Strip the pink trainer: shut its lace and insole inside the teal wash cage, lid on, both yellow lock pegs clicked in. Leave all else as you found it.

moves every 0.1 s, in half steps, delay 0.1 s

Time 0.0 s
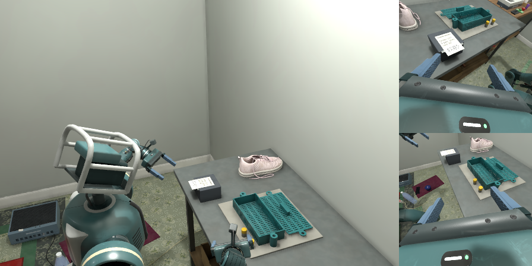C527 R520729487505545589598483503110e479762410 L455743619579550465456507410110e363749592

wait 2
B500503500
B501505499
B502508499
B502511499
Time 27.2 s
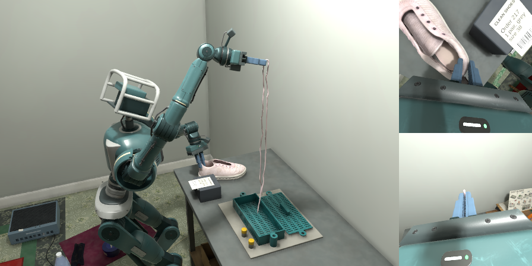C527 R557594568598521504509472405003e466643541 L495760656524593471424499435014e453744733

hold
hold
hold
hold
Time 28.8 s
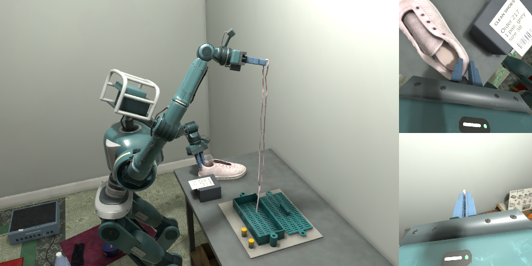C527 R557594568598521504510472405003e466643541 L495760656524593471424499435014e453744733

hold
hold
hold
hold
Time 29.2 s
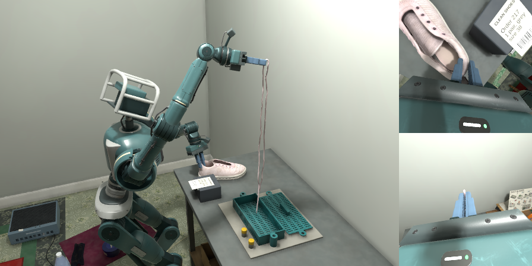C527 R557594568598521504510472405003e466643541 L495760656524593471424499435014e453744733

hold
hold
hold
hold
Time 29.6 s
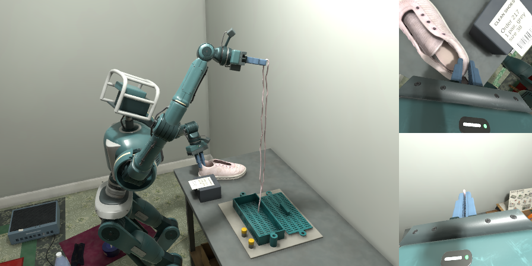C527 R557594568598521504510472405003e466643541 L495760656524593471424499435014e453744733

hold
hold
hold
hold
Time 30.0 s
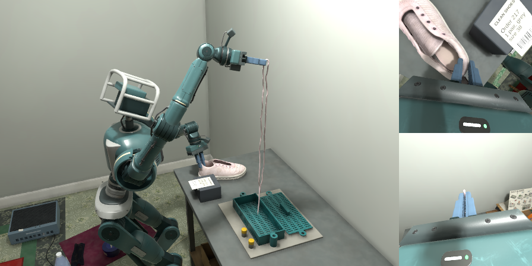C527 R557594568598521504510472405003e466643541 L495760656524593471424499435014e453744733

hold
hold
hold
hold
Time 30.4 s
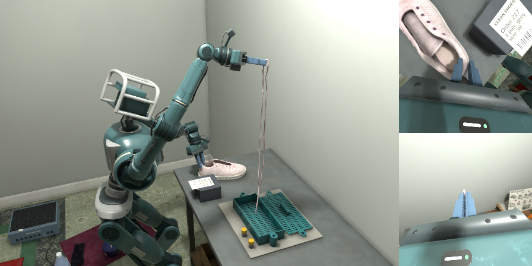C527 R557594568598521504510472405003e466643541 L495760656524593471424499435014e453744733

hold
hold
hold
hold
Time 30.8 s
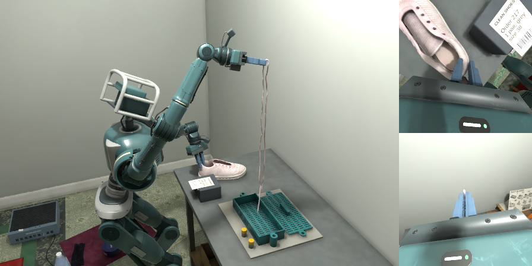C527 R557594568598521504510472405003e466643541 L495760656524593471424499435014e453744733

hold
hold
hold
hold
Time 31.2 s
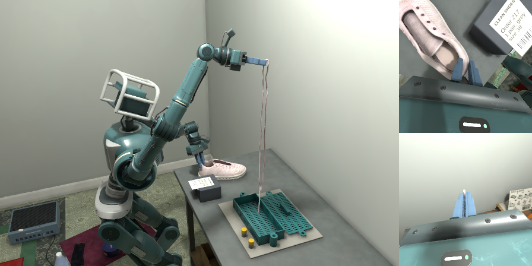C527 R557594568598521504510472405003e466643541 L495760656524593471424499435014e453744733

hold
hold
hold
hold
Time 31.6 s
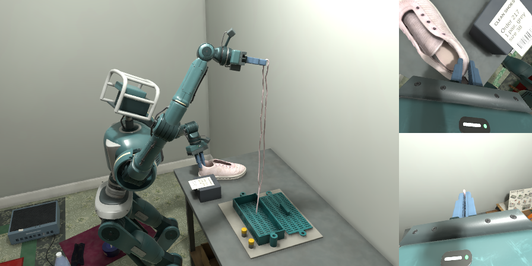C527 R557594568598521504510472405003e466643541 L495760656524593471424499435014e453744733

hold
hold
hold
hold
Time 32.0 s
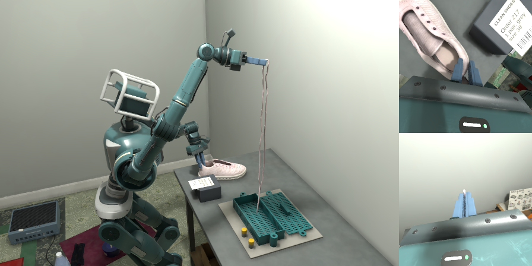C527 R557594568598521504510472405003e466643541 L495760656524593471424499435014e453744733

hold
hold
hold
hold
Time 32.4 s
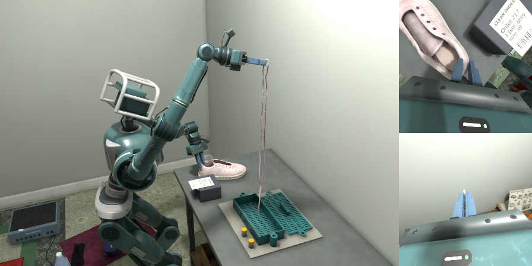C527 R557594568598521504510472405003e466643541 L495760656524593471424499435014e453744733

hold
hold
hold
hold
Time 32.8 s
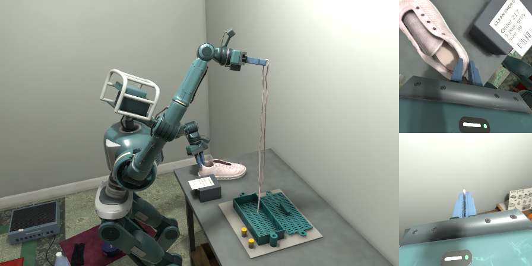C527 R557594568598521504510472405003e466643541 L495760656524593471424499435014e453744733

hold
hold
hold
hold
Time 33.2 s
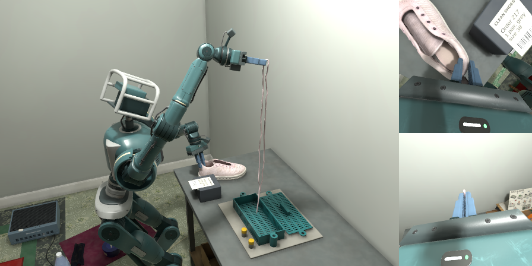C527 R557594568598521504510472405003e466643541 L495760656524593471424499435014e453744733

hold
hold
hold
hold
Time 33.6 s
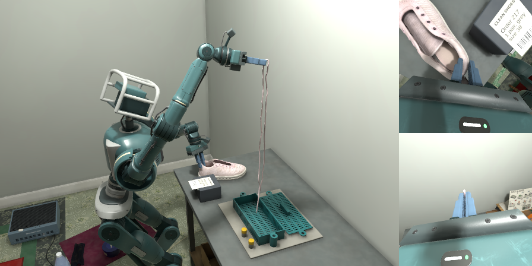C527 R557594568598521504510472405003e466643541 L495760656524593471424499435014e453744733

hold
hold
hold
hold
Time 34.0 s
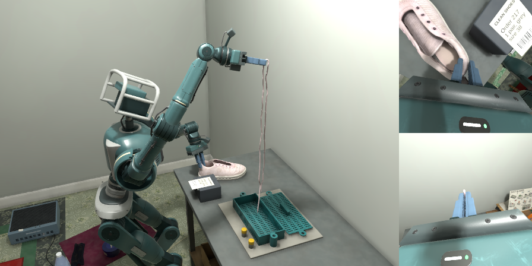C527 R557594568598521504510472405003e466643541 L495760656524593471424499435014e453744733

hold
hold
hold
hold
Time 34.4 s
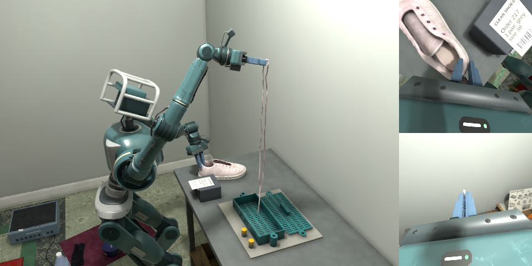C527 R557594568598521504510472405003e466643541 L495760656524593471424499435014e453744733

hold
hold
hold
hold
hold
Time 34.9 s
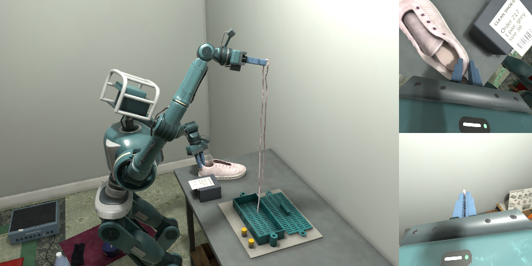C527 R557594568598521504510472405003e466643541 L495760656524593471424499435014e453744733

hold
L500500500500500500500
hold
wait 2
L500500500500500500526
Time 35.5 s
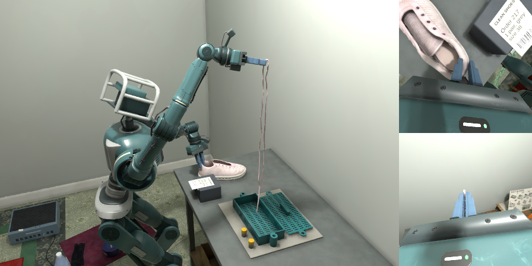C527 R557594568598521504510472405003e466643541 L495760656523593471424499435014e453744733

hold
hold
hold
hold
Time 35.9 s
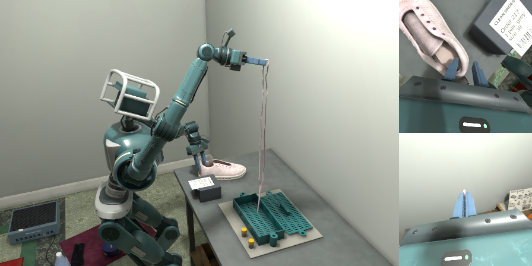C527 R557594568598521504510472405003e466643541 L495760656523593471424499435037e453744733

hold
R500502500498502501500 L500498500
R501512496499502502500 L499488502501500498500
R503524491499502502500 L497472503
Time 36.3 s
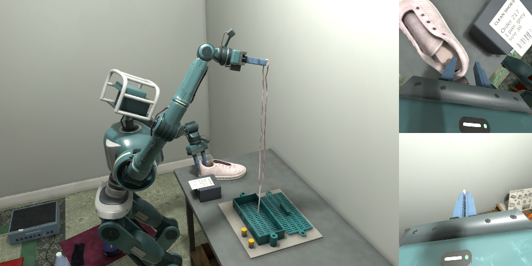C527 R557594568598521503509471405003e466643541 L494760656523593471424499435040e453743733

R507542481497502505500 L495452506e519464509
R510556476494504508500 L496436507500502500540e523448514
R512574469493504511500 L509436516498512499540
R513588465493504512500 L525450522493526496540
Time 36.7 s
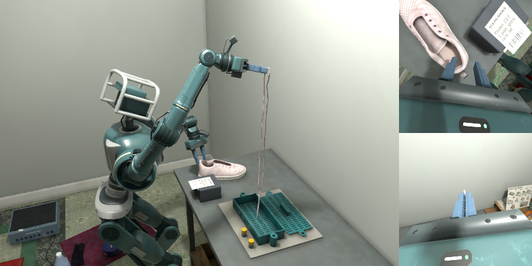C527 R559602565597524500508469405003e466646535 L494751657524593472424500435042e456737734

R511602467494504514500 L545478531489540491540
R506608479497504518500 L561502536488550487540
R499608502499502519500 L565516537487552483500
R492608523504498522500 L563518536486550481500
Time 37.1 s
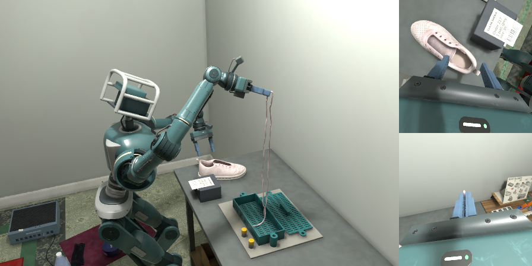C527 R561623559594534496508466406003e467653523 L502745663520589460409502458078e453734738

R487606541507496523500e503520482 L548516529489540484500
R484600551509494522500e505516490 L533510519494528487500
R481600556509494522500e508516493 L517506509498516492500
R481602554511494522500
